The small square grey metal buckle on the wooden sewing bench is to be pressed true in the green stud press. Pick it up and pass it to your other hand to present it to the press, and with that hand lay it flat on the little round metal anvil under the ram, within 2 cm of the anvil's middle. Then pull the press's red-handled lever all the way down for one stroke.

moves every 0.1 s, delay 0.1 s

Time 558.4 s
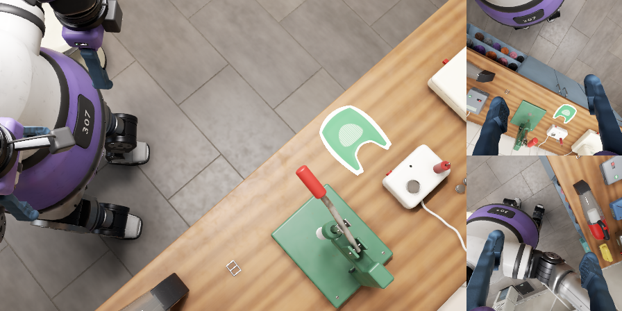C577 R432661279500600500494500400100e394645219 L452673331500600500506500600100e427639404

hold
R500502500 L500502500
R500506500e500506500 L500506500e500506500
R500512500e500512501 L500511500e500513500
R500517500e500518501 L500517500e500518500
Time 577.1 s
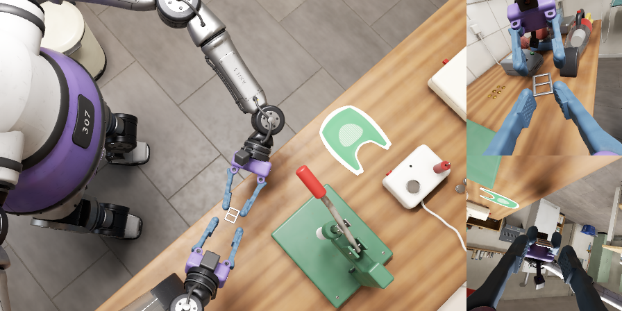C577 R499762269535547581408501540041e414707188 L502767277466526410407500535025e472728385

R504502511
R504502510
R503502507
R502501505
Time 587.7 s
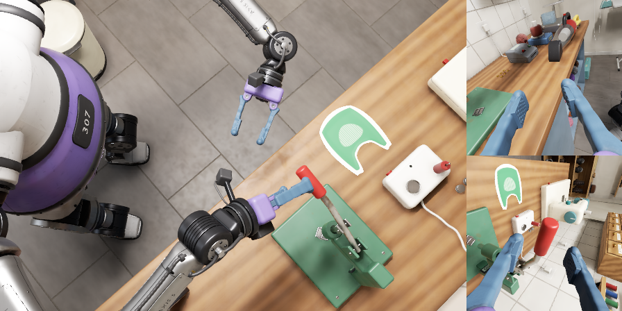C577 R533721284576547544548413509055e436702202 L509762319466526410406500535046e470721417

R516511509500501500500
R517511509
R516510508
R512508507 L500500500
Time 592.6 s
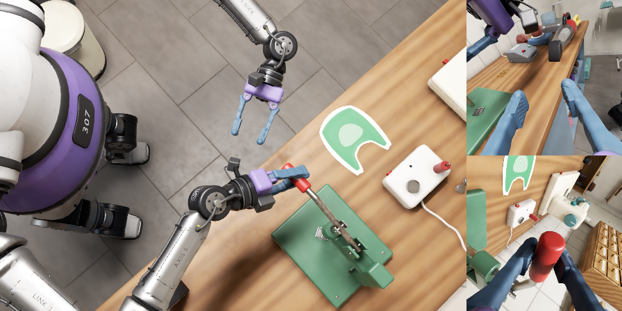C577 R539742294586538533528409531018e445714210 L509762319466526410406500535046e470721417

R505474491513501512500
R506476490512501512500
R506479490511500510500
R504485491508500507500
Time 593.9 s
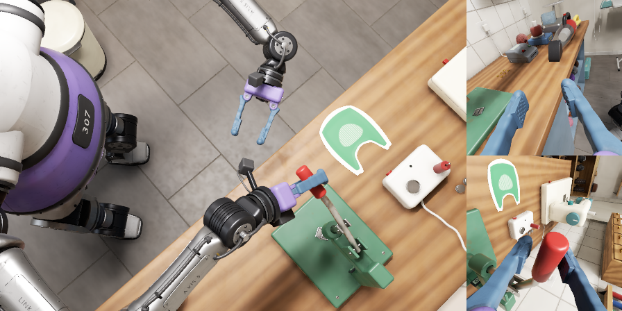C577 R542728289577547543548413510045e443704209 L509762319466526410406500535046e470721417

hold
hold
R499500500
R497498498
R493496496
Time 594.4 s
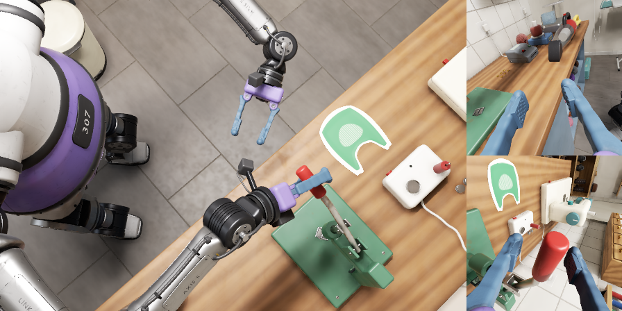C577 R542728289577547543548413510057e443704208 L509762319466526410406500535046e470721417

R486491493
R481488489
R476485485
R474483484
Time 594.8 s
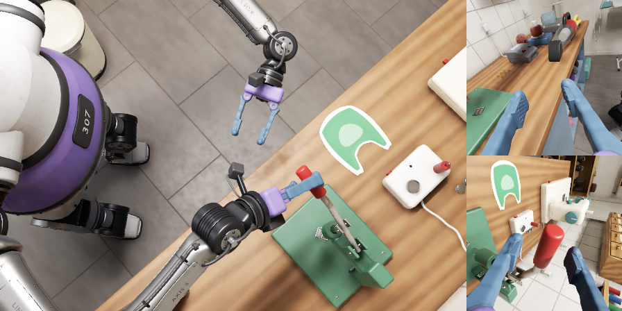C577 R535723285577547543548413510057e436702202 L509762319466526410406500535046e470721417

R476483486
R479486489
R485491492
R491495495
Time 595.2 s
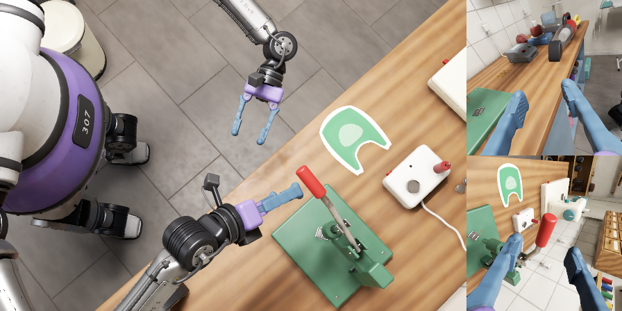C577 R525716279577547543547412510057e428701196 L509762319466526410406500535046e470721417

R496497497
hold
hold
hold
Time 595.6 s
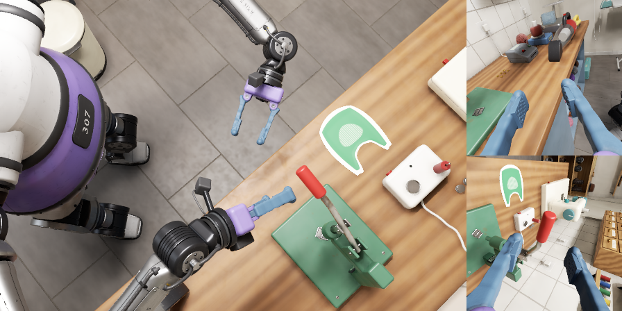C577 R523715278577547543548413510057e427701196 L509762319466526410406500535046e470721417

hold
hold
hold
hold
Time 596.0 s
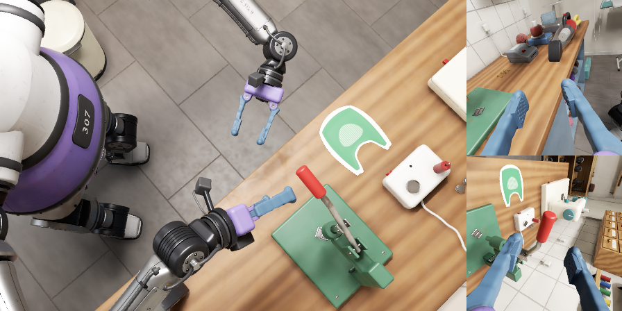C577 R523715278577547543548413510057e427701196 L509762319466526410406500535046e470721417

hold
hold
hold
hold
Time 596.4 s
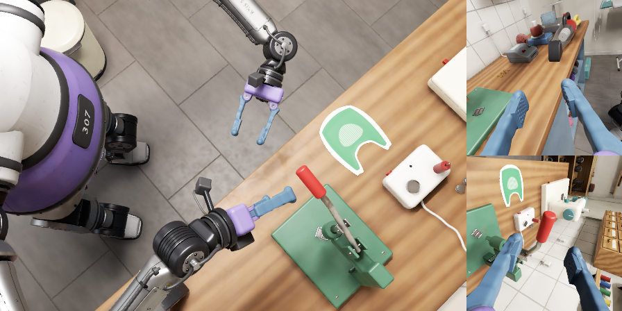C577 R523715278577547543548413510057e427701196 L509762319466526410406500535046e470721417

done
